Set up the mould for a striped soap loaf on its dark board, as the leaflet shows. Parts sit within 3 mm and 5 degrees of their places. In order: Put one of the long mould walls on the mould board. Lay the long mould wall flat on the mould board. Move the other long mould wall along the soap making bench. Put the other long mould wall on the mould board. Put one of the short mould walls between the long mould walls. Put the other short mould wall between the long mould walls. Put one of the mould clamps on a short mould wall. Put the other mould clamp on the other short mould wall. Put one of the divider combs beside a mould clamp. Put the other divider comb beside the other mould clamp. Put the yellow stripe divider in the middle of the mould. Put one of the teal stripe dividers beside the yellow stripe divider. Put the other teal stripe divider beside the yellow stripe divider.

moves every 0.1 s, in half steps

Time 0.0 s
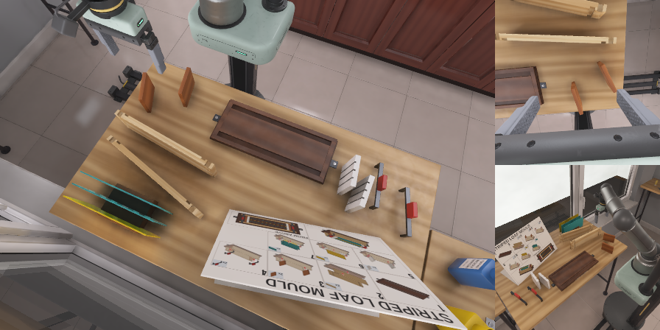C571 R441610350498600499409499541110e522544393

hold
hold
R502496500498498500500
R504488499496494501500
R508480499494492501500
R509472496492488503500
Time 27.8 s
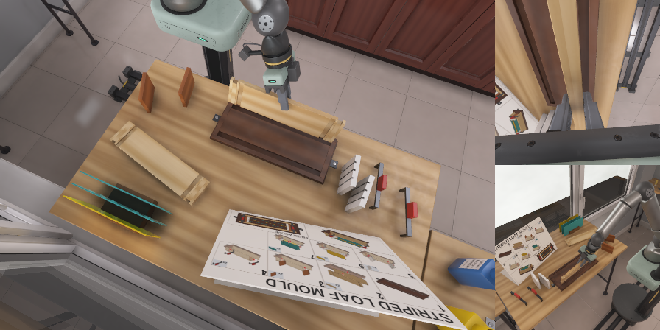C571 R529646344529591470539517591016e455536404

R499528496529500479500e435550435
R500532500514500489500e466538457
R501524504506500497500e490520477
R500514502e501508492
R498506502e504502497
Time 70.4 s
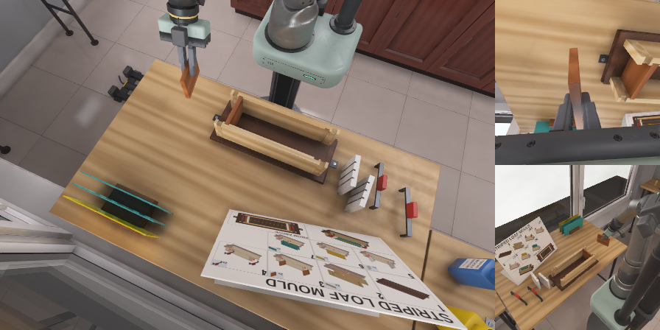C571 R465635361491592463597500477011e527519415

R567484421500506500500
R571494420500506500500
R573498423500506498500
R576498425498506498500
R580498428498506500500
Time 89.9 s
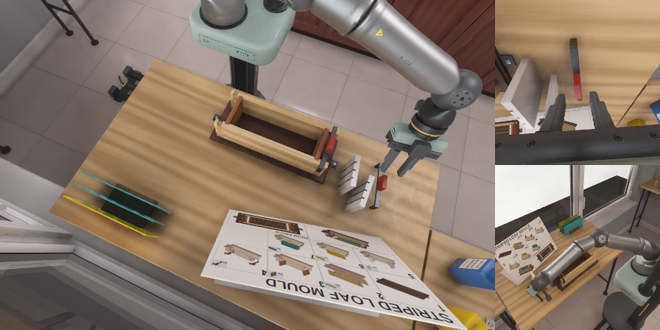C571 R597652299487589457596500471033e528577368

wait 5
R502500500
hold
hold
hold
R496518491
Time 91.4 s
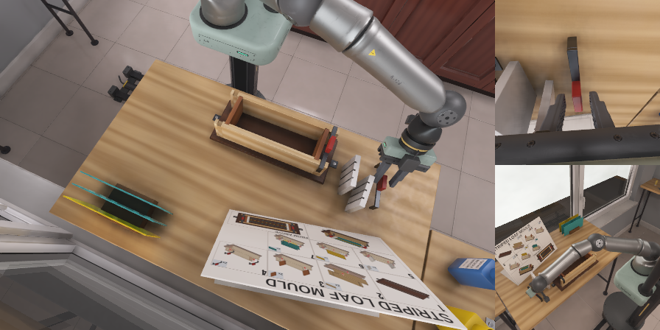C571 R595662294487589457596500471033e530584366

R500508498
hold
hold
R500498500500500500467
hold
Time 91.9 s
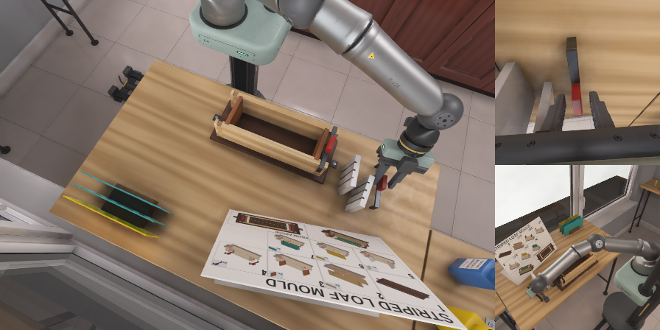C571 R595663293487589457596500471032e530585366

hold
hold
hold
hold
R500480500
R500456500
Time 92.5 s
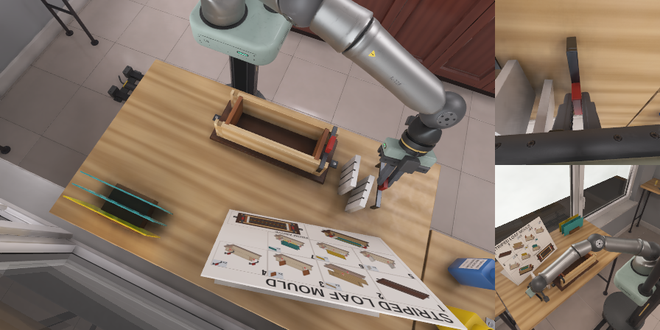C571 R595662293487589457596500471011e530584366

R500428500
R498412500
R491400506e481454510
R480404512e469446510
R453426523e447428512
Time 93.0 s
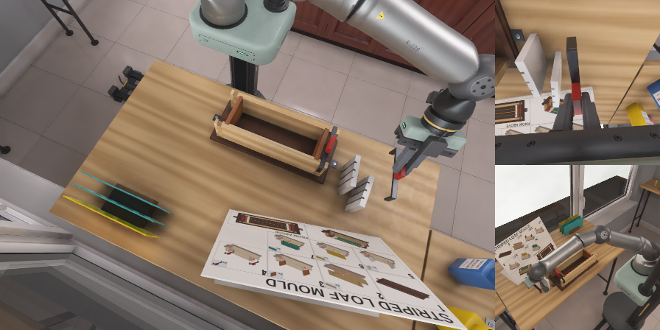C571 R593638294487589457596500471011e526573369

R430454537500502500500e426416516
R413478547500504500500e417418522
R409494549502504500500e422426527
R408500550502504500500e427432532
R406502550500504500500e431438535
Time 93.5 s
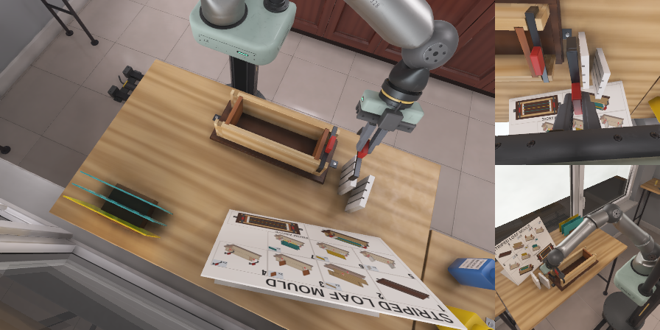C571 R570632306486589457595500469011e504551375

R407502550500504500500
R409502547502504500500
R407500550502504502500
R407500550500504502500
R409500549500504500500e454456559
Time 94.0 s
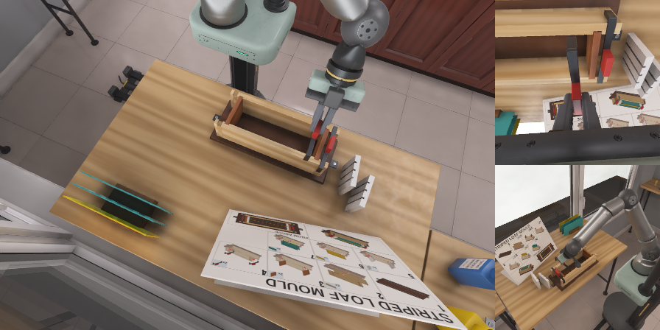C571 R541632320484589457594500466011e489536389

R407500548502504500500e456460561
R407502548502504500500e466462569
R409500549500504500500e475462576
R408500550500504502500
R407500548500504502500
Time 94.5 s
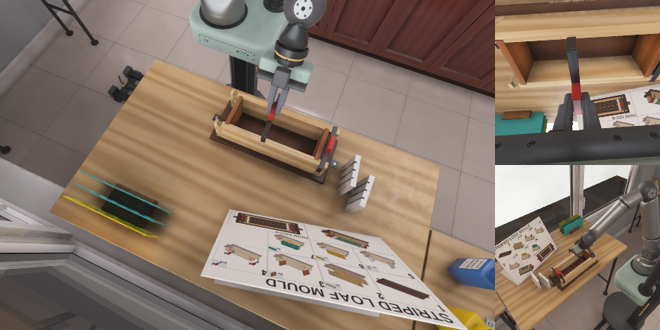C571 R515633333483589458593500462011e480525409

R409500549500504500500
R409500549500504500500
R411502547500504500500
R418506542
R441514531
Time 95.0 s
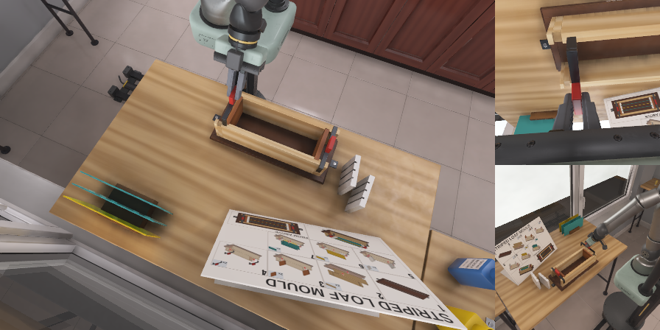C571 R492634345482589458592500460011e483519430

R465520519500502502500
R485518507
R498512500
R500506500
hold
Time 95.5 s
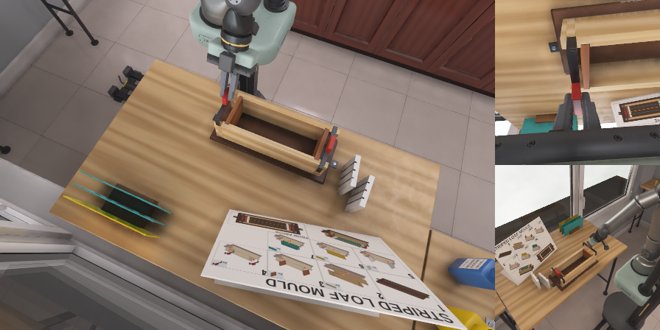C571 R489638346481589459591500459011e482519429

R500500500
R500500500
hold
hold
R498508502502500498500
R498518502
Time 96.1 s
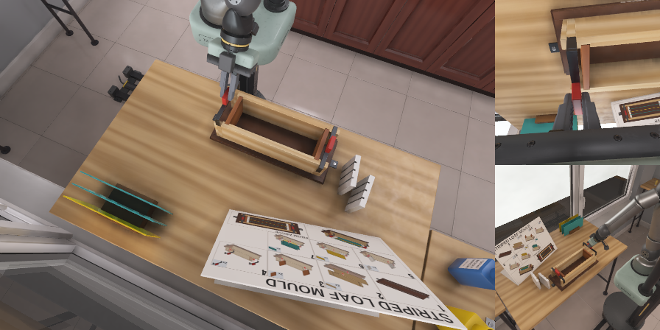C571 R489638346482589459591500459011e481519429

R498522500
R500524500
R502532500
R500538500
R500532500
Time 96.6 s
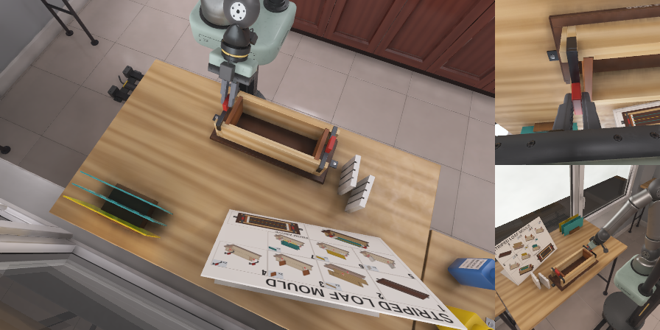C571 R489645346482590459591500459011e477521420

R500518502
R500508502
hold
R500504500
hold
R500504500500500500512
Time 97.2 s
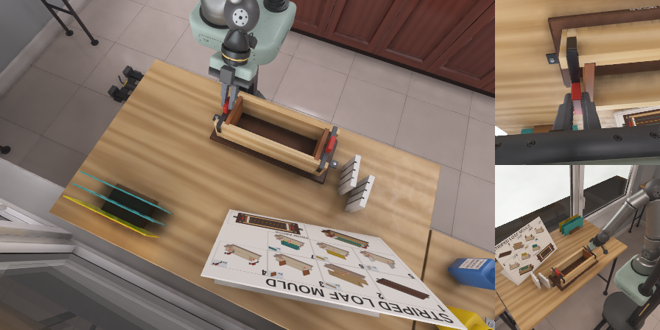C571 R488649346482589459591500459011e477522417

hold
hold
hold
hold
hold
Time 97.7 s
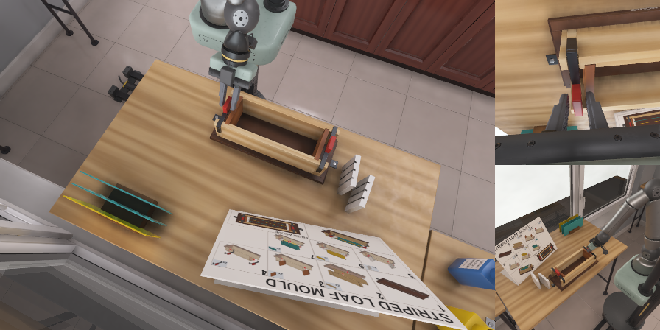C571 R488649346482589459591500459023e477522417

R500480500
R504460499502498500500
R517452493505484503500
R534456484509468506500
R545468477514456510500
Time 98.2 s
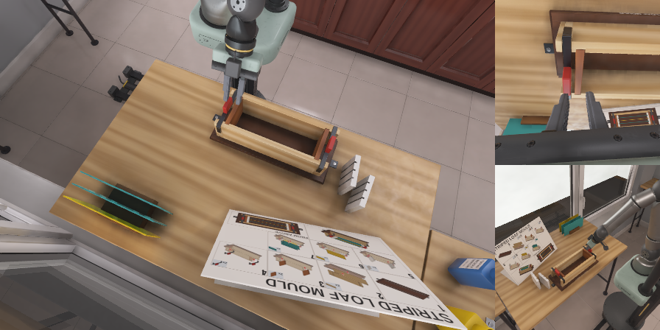C571 R494639344485591461597505474023e480520425

R552480474514448512508e478506478
R554490472515444514500
R552494474513444514500
R554496474509446515500
R554498472507446517500
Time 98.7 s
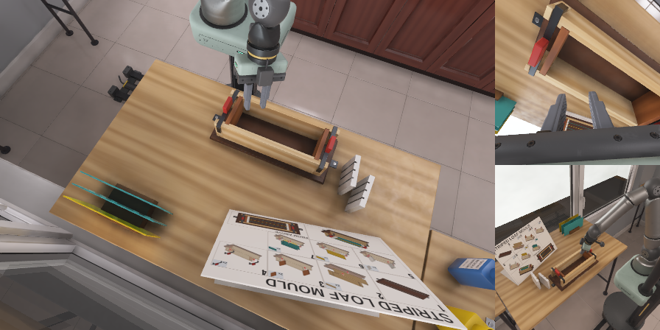C571 R508636337492593465595518527031e473523415

R552498472507446517500
R552498472507446517500
R552498472505446515500e482528444
R554498472505444515500
R552498472505444515500
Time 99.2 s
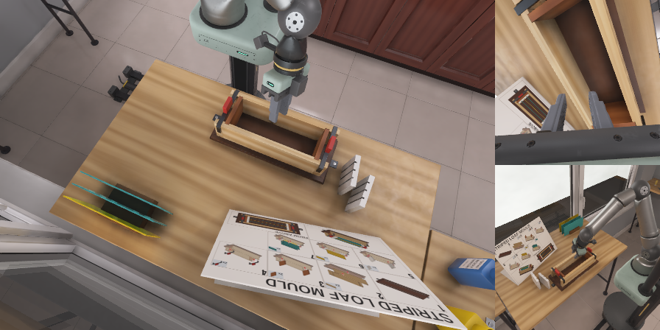C571 R523636330495594467564529571031e469530400

R554498474505444513500
R552498474505446513500
R552498472505446515500
R554498474507446515500
R552498474507446515500e506542444
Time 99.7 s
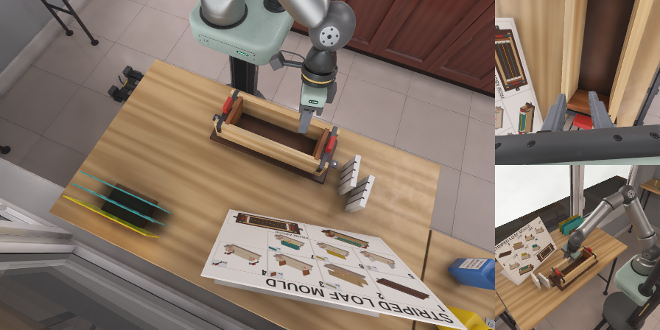C571 R537635324498595470521530593031e470539385

R550498474505444515500e511544447
R550498472505446517500
R550498472506446519500
R550498474506446521500
R548498475506448521500
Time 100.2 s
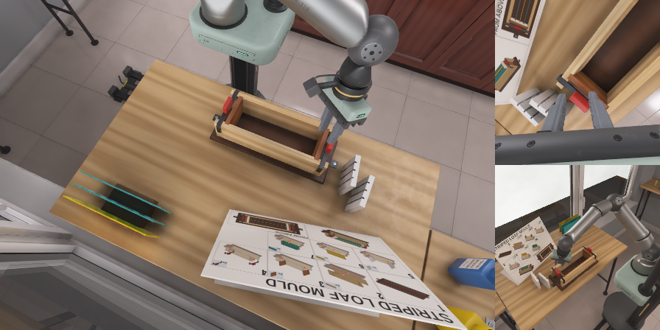C571 R552634316495596474461522590031e477551372

R548498473504448524500
R548500473500448524500
R548500473498448523500e550534474
R547504471496448523500e549534479
R547508469494448523500e550530485
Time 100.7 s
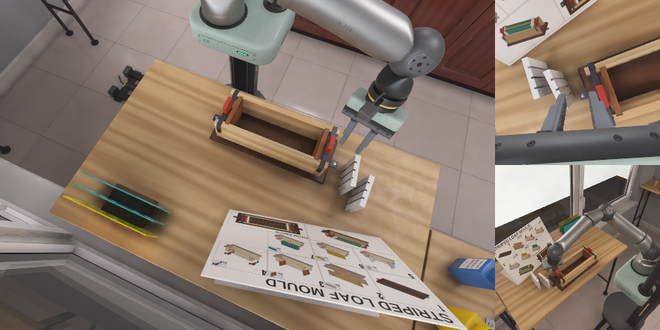C571 R565635308487594469420508559031e491560365

R548514473492450522500
R542520474491456518500
R531528480492468512500
R518530488493480507500
R507524495
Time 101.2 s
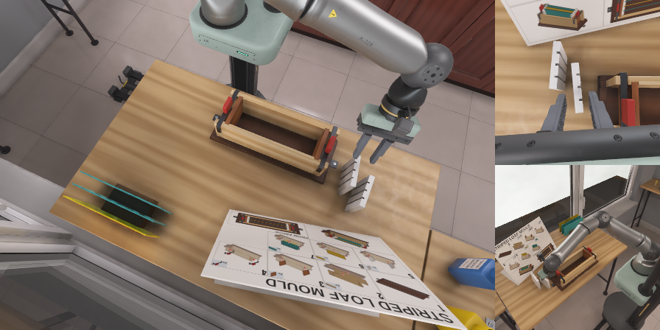C571 R574642304486590458405500531031e501566363

R502516498500498500500
R500508500
R500502500500500500500
hold
hold
R497518492
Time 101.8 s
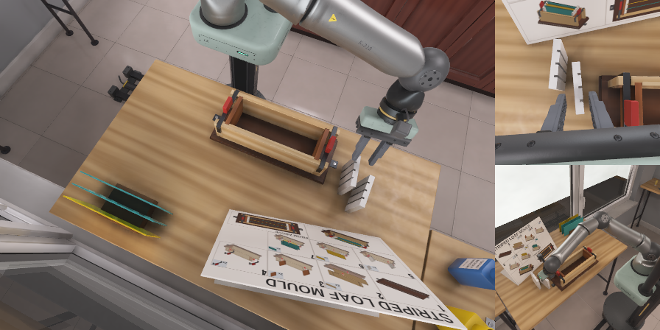C571 R574643303486590458405500531031e502567362

R493534485
R492542481e497528484
R493540483
R494530487
R497516492
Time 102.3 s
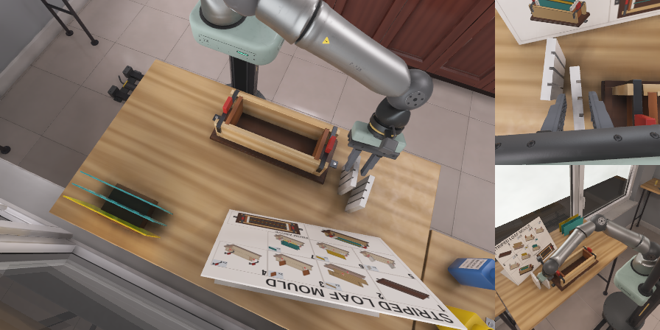C571 R572653299486590458405500531031e502573359

R500508498
hold
hold
R500498500500498500469
hold
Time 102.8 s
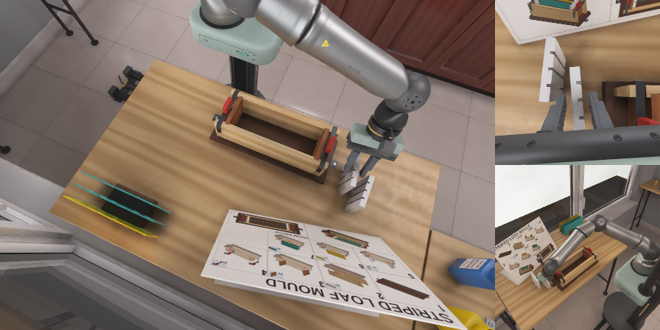C571 R572654299487590458405500530023e502574359

R500500500
hold
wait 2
R500480500
R500456500
R498426502
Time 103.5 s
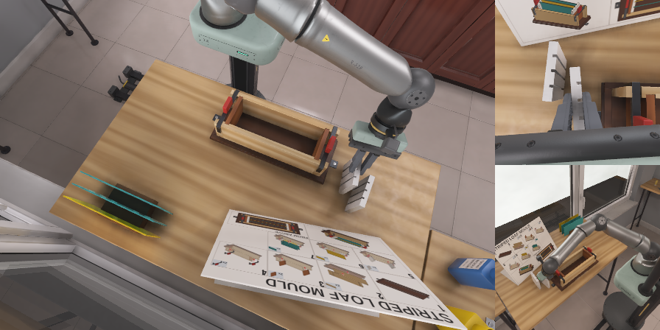C571 R572649299487590458405500530013e501571360

R496406503498502500500e491462518
R490398510
R483400517500504500500
R467408531502506500500
R453422543500506500500e454442537
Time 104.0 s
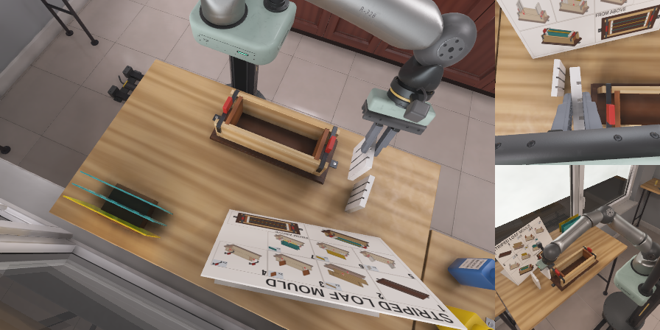C571 R568623303486590458406500533013e496558367

R440450558500508500500e441444542
R433480567502510500500e439446544
R436514561502510502500e447460534
R448540548500508502500e461478521
R471552530
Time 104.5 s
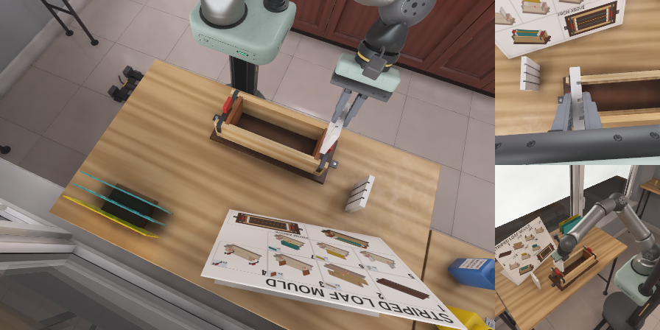C571 R551620318482590459408500540013e481546377

R488546512
R498532502
R500518500
R500506500
R500502500
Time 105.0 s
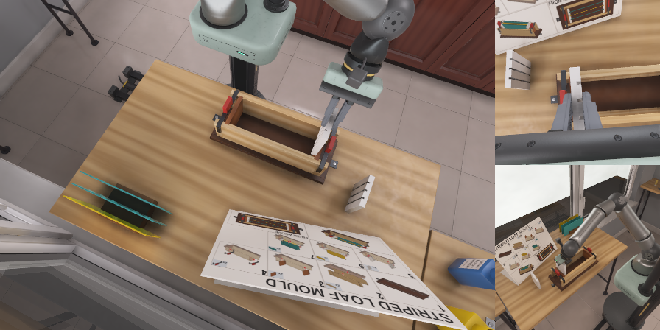C571 R550628319482590460409500541013e481547375

hold
hold
hold
R500508500500502500500
R500516500
R500518500
